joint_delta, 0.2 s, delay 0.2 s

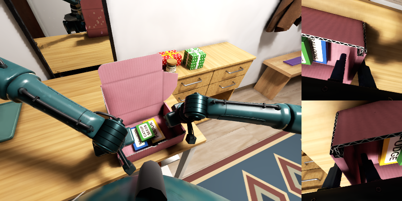R joints 67 39 -90 113 44 -69 57, 469 -93 834, 43 16 -89, -40 92 -3, 39. L joints 98 24 -126 130 55 -77 137, 356 122 844, 37 16 -92, -39 92 0, 24. Torso joints 383. Base. Head 0 45. Camera 111 0 1313, 71 0 -71, 0 -100 0

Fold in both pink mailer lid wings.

R502509508511524502498475 L614653555594678550422515 B500500500 E500500
